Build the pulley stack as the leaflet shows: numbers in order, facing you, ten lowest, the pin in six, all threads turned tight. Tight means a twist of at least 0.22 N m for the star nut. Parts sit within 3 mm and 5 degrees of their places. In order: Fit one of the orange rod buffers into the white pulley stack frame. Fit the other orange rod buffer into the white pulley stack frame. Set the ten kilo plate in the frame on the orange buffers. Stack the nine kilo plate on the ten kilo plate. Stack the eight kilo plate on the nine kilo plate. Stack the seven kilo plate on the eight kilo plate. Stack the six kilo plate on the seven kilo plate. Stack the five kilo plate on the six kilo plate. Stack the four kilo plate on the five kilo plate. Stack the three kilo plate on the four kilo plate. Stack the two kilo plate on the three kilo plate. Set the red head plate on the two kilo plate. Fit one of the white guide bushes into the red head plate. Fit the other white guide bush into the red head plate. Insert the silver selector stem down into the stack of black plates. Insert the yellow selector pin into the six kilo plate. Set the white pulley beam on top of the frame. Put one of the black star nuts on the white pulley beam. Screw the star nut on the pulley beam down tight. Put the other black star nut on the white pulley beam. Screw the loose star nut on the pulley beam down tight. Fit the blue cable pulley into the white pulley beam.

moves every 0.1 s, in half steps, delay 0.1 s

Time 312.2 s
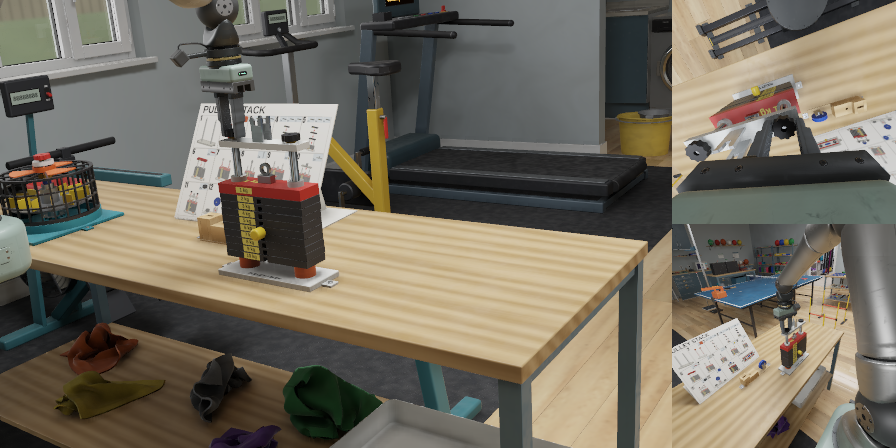C517 R447561617500600500452500588033e378457579

R502500499500610500500
R500500500500610500500
R500500500500610500500
R500500500500610500500
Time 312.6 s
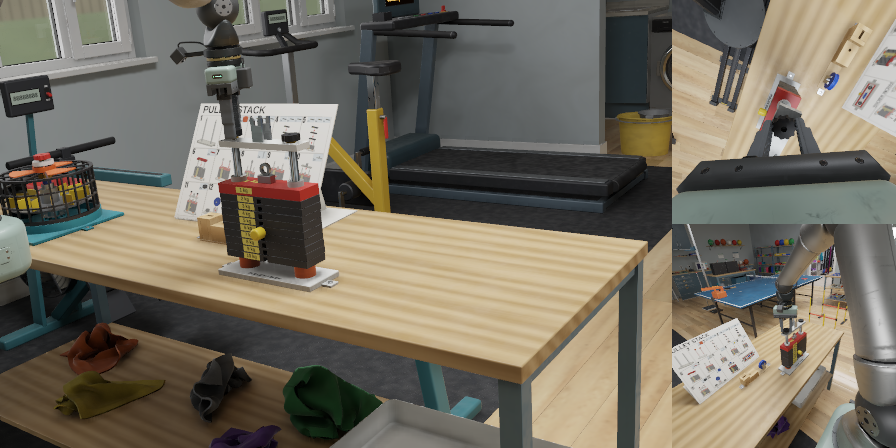C517 R447561617500600500523500597033e377457583

R500500500500608500500
R500500500500608500500
R500500500500610500500
R500500500500610500500e494500514
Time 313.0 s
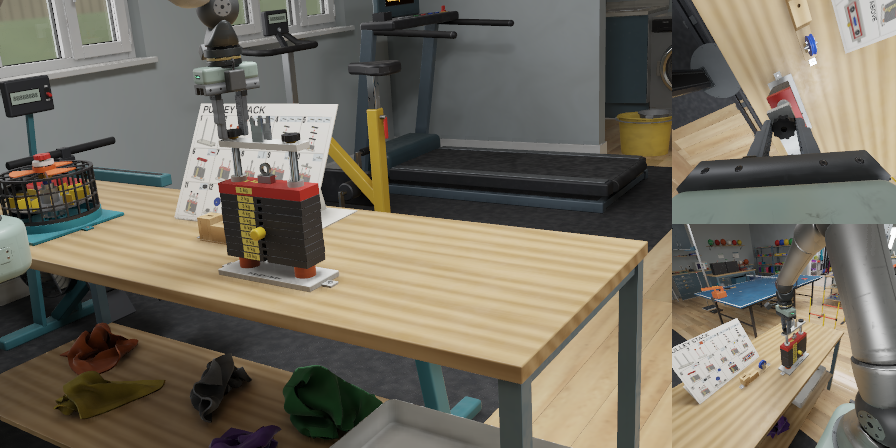C517 R447561617500600500587500549033e375457588

R500500500500610500500
R500500500500610500500
R500500500500608500500
R500500500500608500500
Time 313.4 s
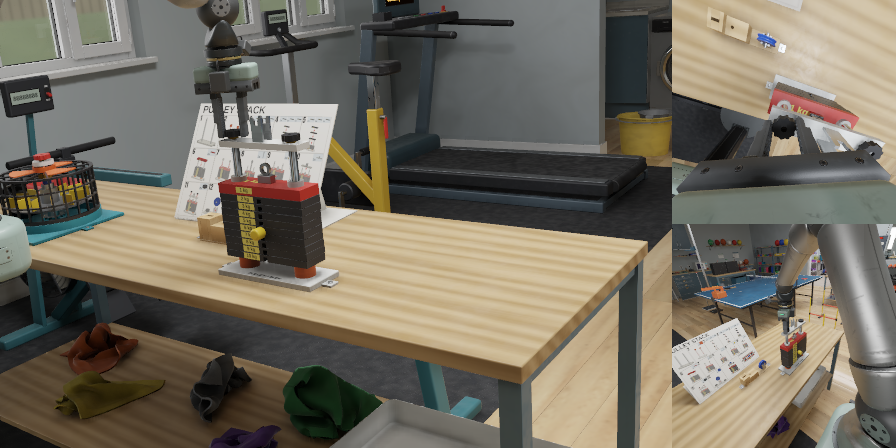C517 R447561617500600500595500468033e373457592

R502500499500594500500
R502500499500572500500
R502500499500542500500
hold
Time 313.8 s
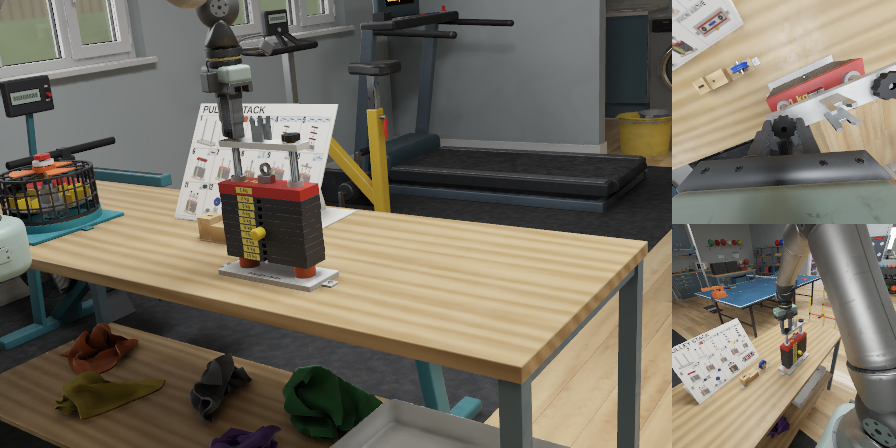C517 R447561617500600500552500415033e371458596

hold
R502500499500500500513
hold
hold
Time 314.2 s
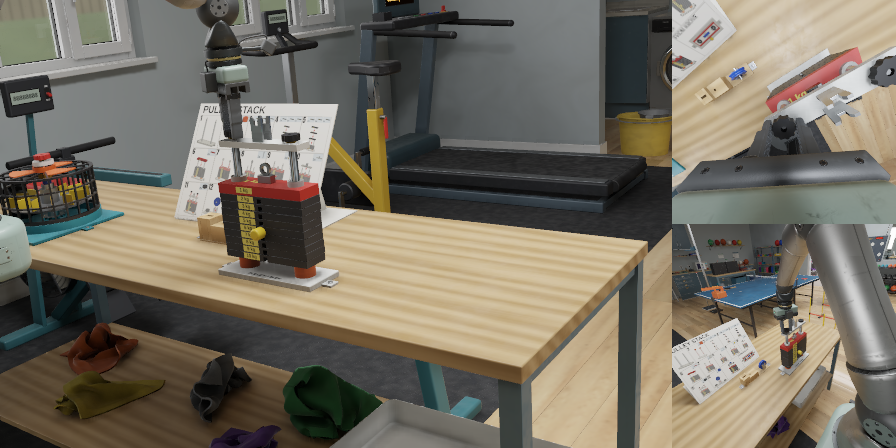C517 R447561617500600500546500411037e371458597

R498500501
R498500501500496500500
R500500500500478500500
R500500500500454500500
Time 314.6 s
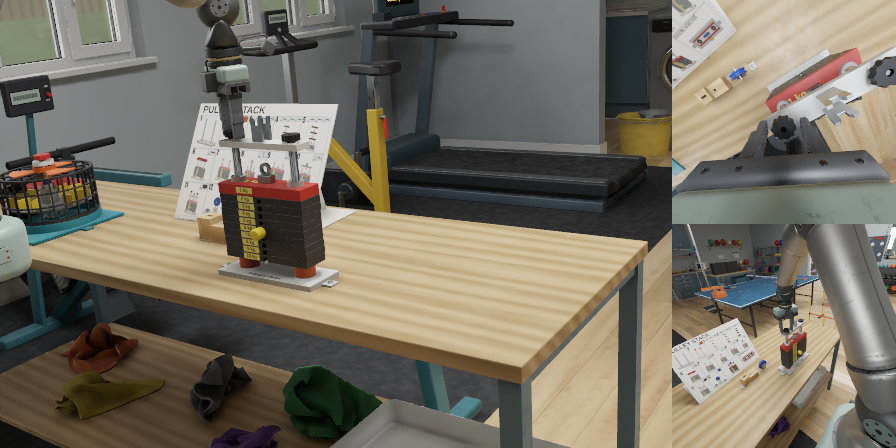C517 R447561617500600500549500413046e371458596

R500500500500426500500
R500500500500404500500
R500500500500394500500
R500500500500390500500e511496472
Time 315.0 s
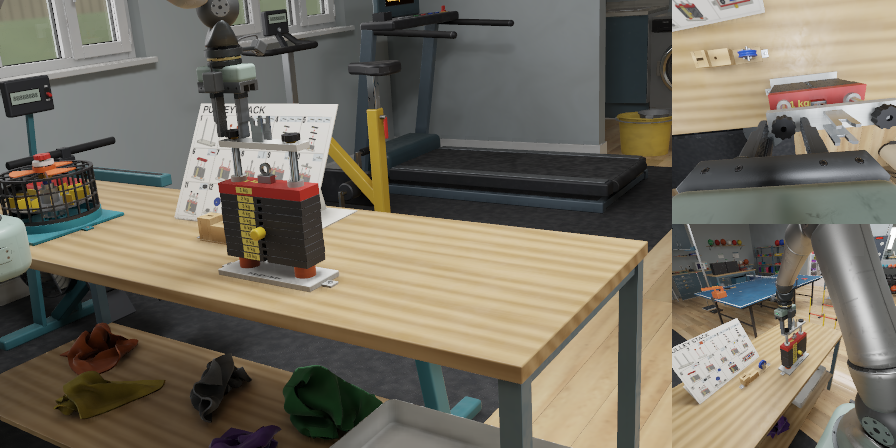C517 R447561617500600500585500447046e372457594

R500500500500390500500
R502500499500392500500
R500500500500392500500
R500500500500390500500
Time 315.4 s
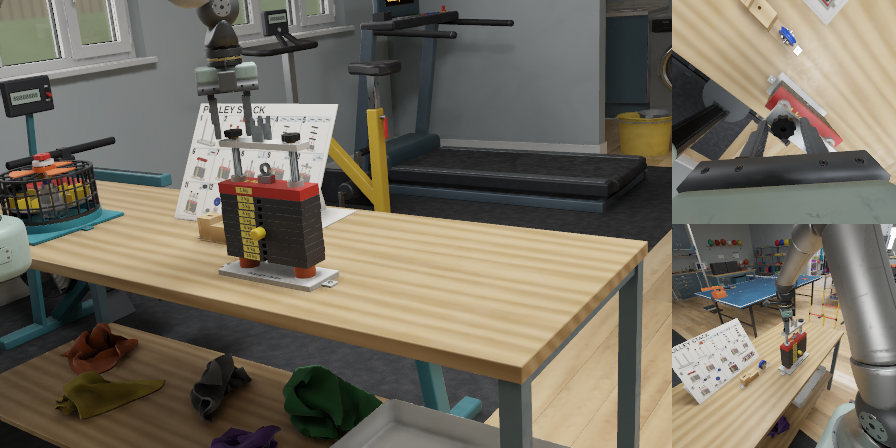C517 R447561617500600500596500527046e374457588

R499500498500390500500
R500500500501390502500
R500500500501390502500
R500500500500392500500
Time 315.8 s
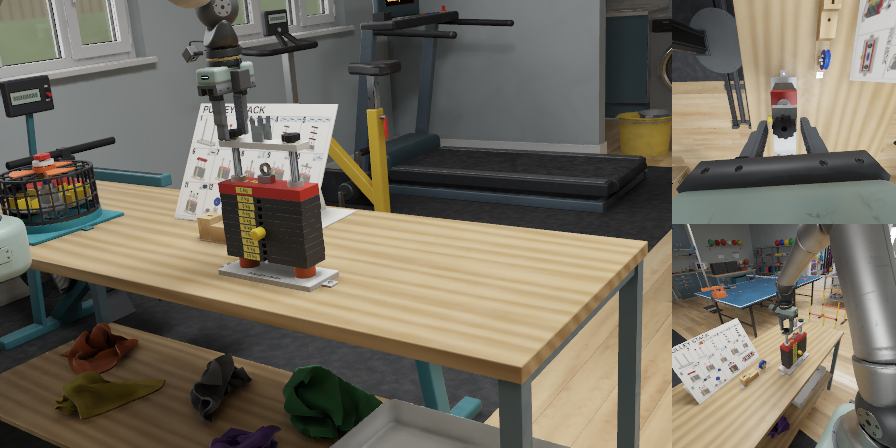C517 R447561617500600500535500594046e377456583

R498500501500392500500
R500500500500390500500e512502474
R502500499500390500500
R500500500500390500500
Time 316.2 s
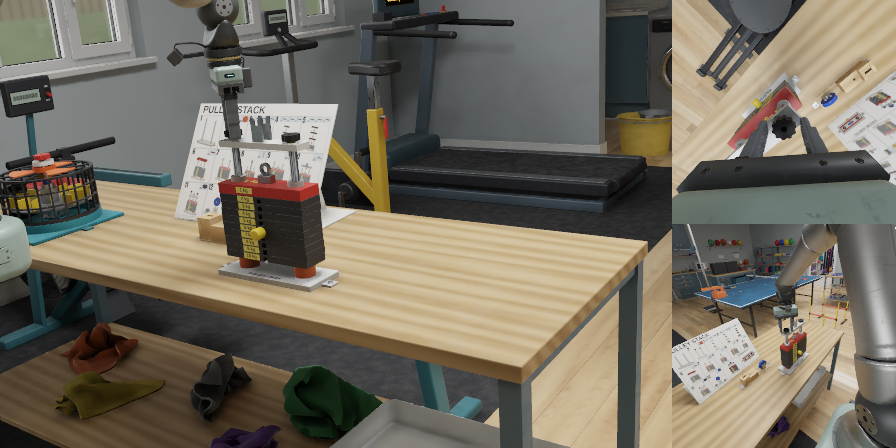C517 R447561617500600500454500589046e379457578

R498500501500390500500
R500500500500392500500
R502500499500392500500
R500500500500390500500
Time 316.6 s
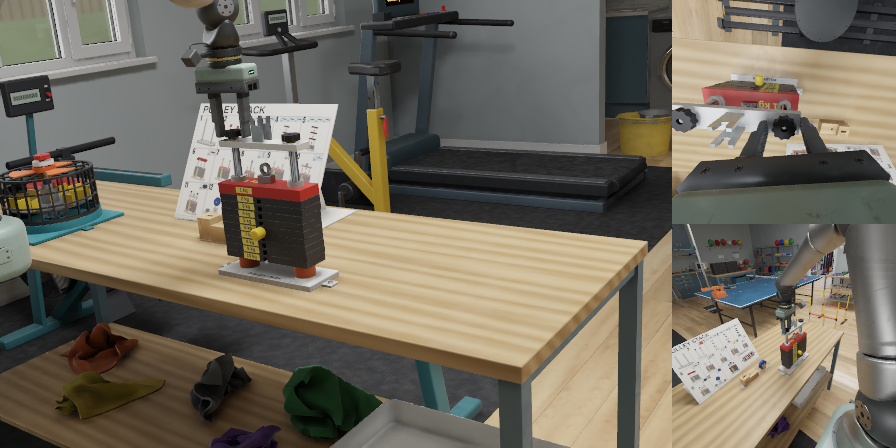C517 R447561617500600500404500527046e381458574

R500500500500390500500e514506470
R500500500500390500500
R500500500500392500500
R498502501500392500500
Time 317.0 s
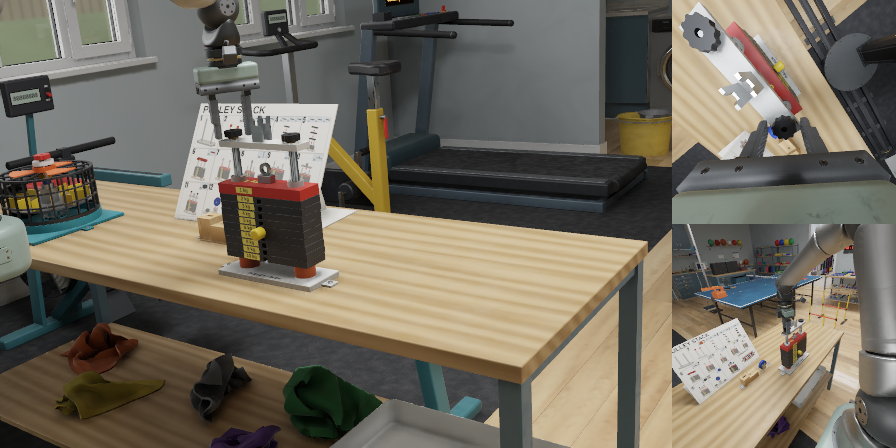C517 R447561617500600500416500446046e384459568

R500502500500390500500
R502500499500390500500
R500500500500390500500
R500500500500392500500
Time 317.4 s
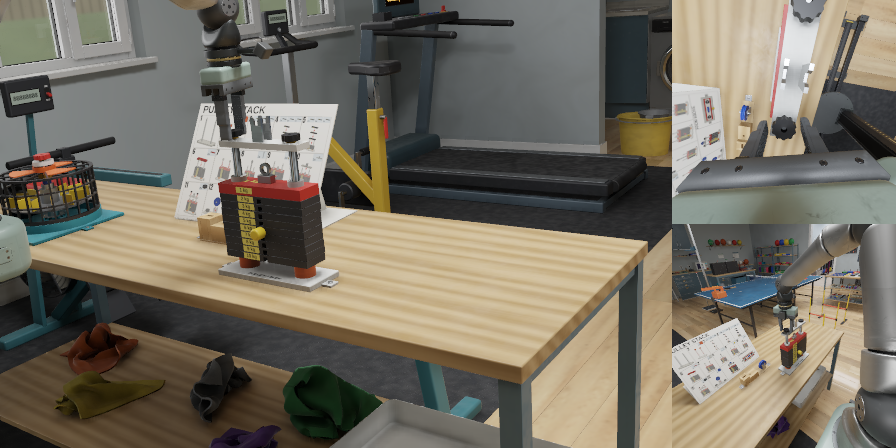C517 R447561617500600500483500401046e388461562

R500500500500408500500e518516469
R500500500502430499500
R500500500500458500500
R500500500500484500500
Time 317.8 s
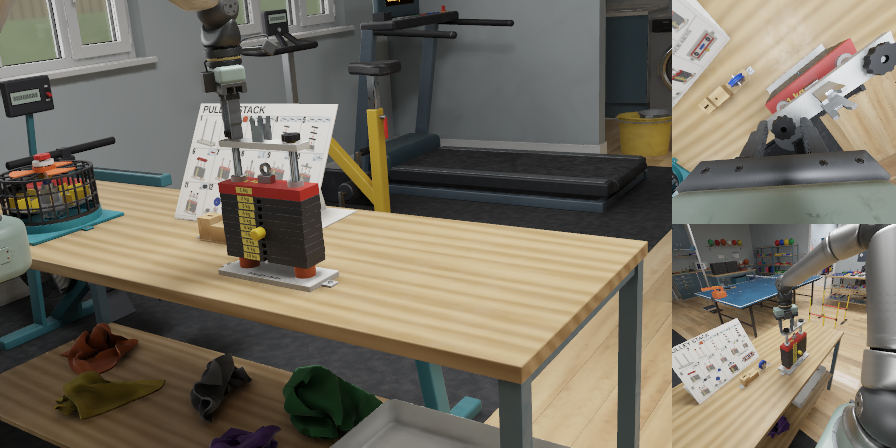C517 R447561617500600500544500410046e391464557

hold
hold
R500500500500502500460
R500500500500500500460
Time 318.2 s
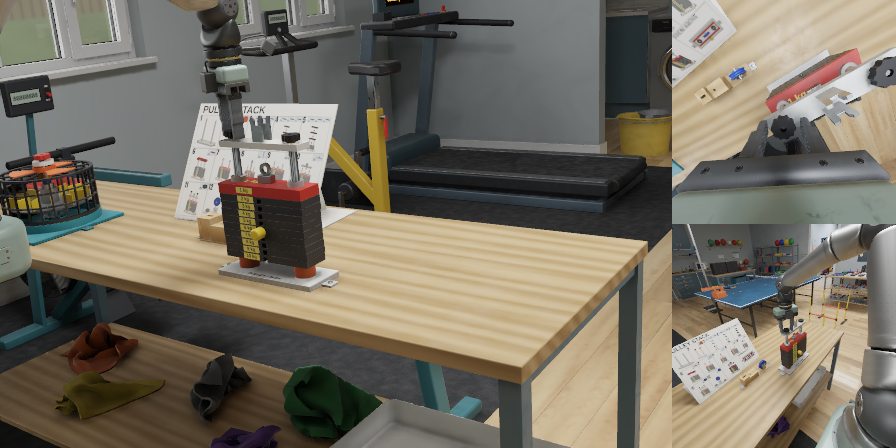C517 R447561617500600500547500412046e391464557

R500500500500500500460
R500500500500500500490
R500500500500502500490
R500500500500520500490
R500500500500546500500
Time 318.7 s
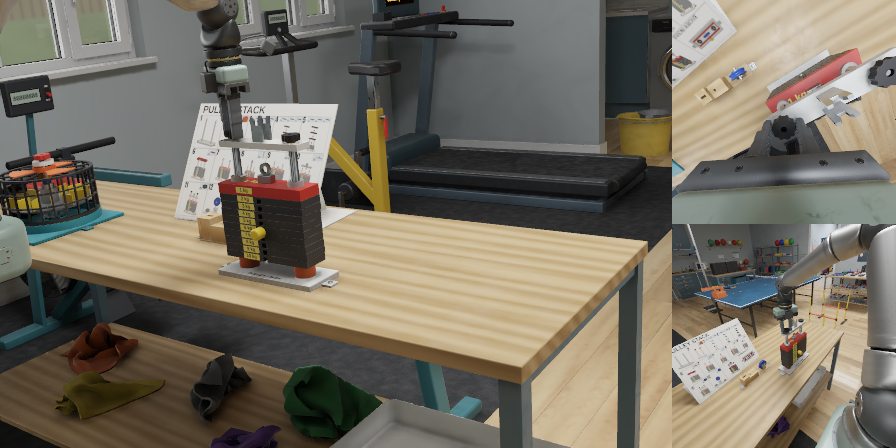C517 R447561617500600500546500411033e391464557

R500500500500574500500
R500500500500596500500
R500500500500606500500
R500500500500610500500
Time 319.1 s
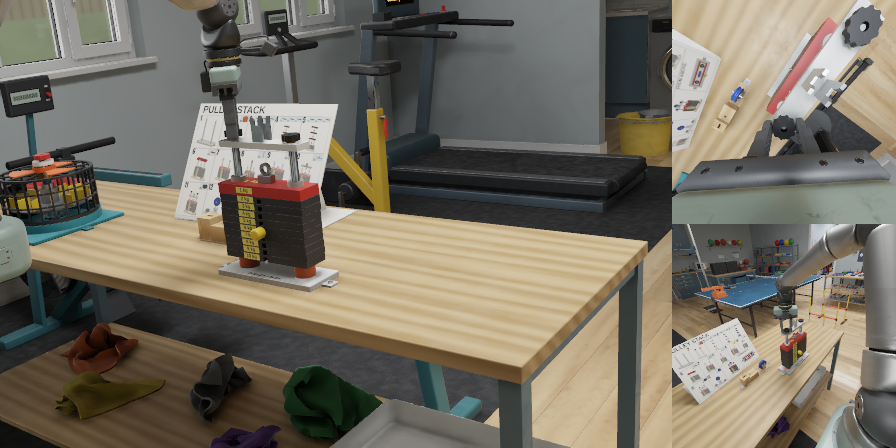C517 R447561617500600500486500401033e387461564

R500500500500610500500
R500500500500608500500
R502500499500608500500
R502500499500610500500
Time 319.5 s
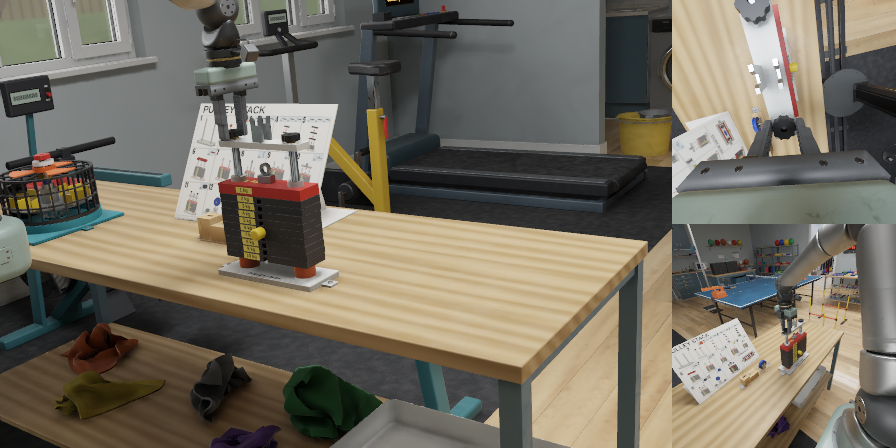C517 R447561617500600500424500435033e384459568

R500500500500610500500
R500500500500608500500e490494516
R500500500500608500500
R502500499500610500500
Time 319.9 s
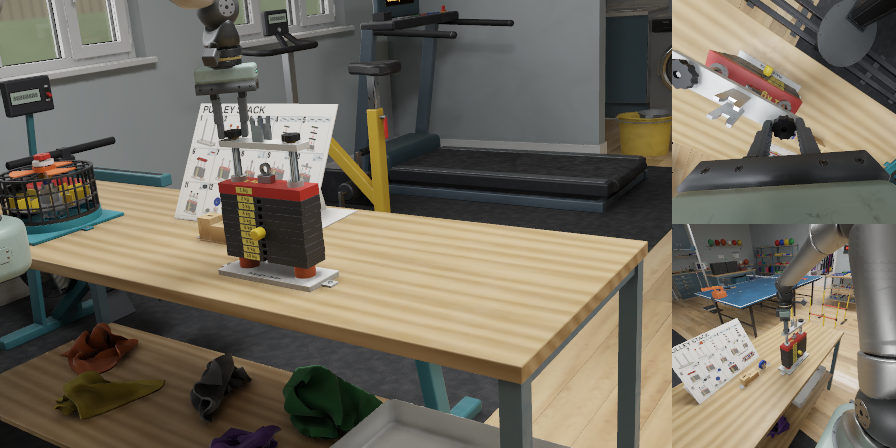C517 R447561617500600500403500522033e381457574

R502500499500610500500
R502500499500608500500
R500500500500610500500
R500500500500610500500
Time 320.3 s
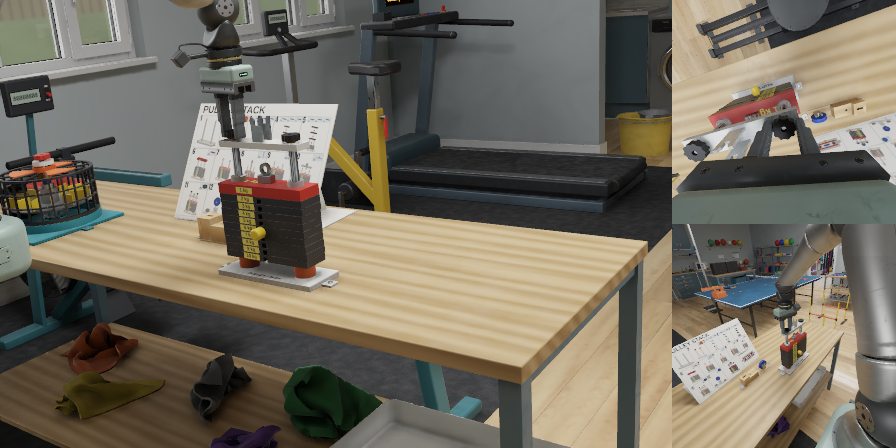C517 R447561617500600500442500581033e379457578

R500500500500608500500
R502500499500608500500
R502500499500610500500
R502500499500610500500e492500515
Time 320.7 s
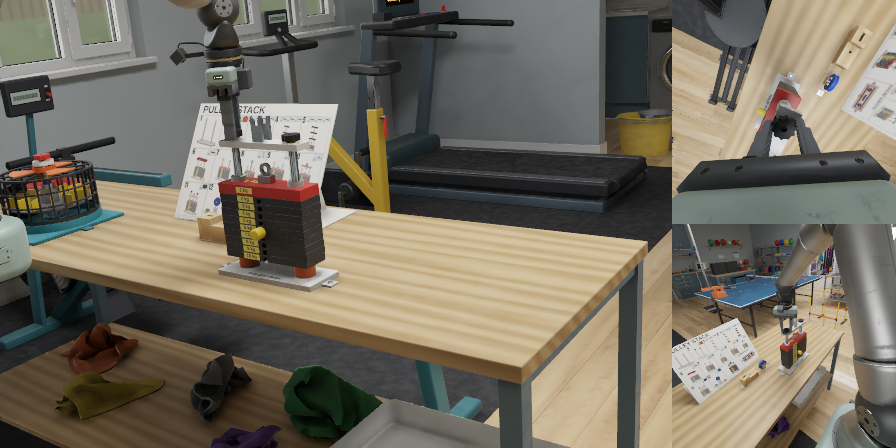C517 R447561617500600500531500595033e376456584

R500500500500608500500
R500500500500608500500
R500500500500610500500
R502500499500610500500
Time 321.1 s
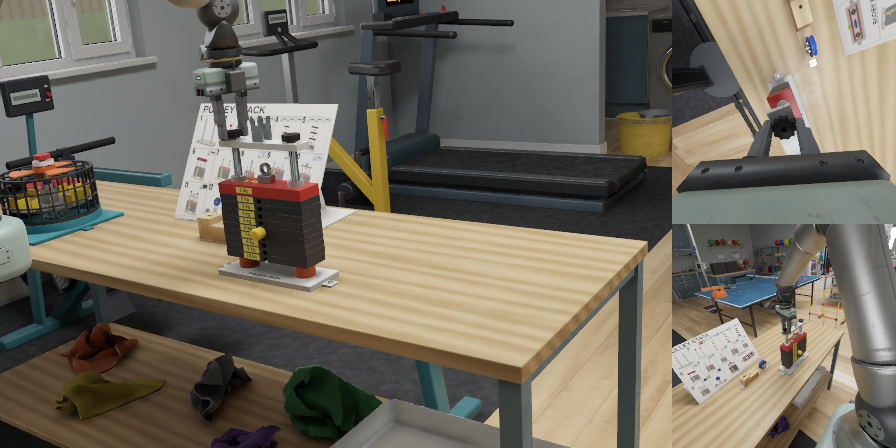C517 R447561617500600500591500541033e374457588

R502500499500608500500
R500500500500608500500
R500500500500610500500e493502517
R500500500500608500500
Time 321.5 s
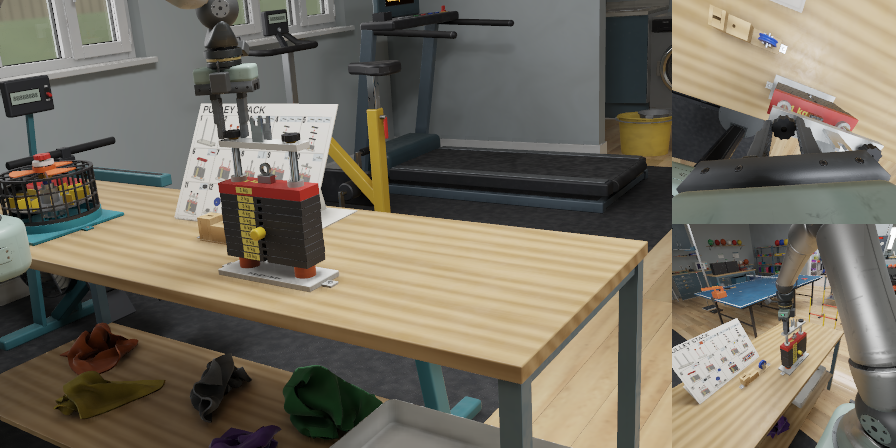C517 R447561617500600500592500461033e372457593

R502500499500592500500
R502500499500572500500
R500500500500542500500
hold
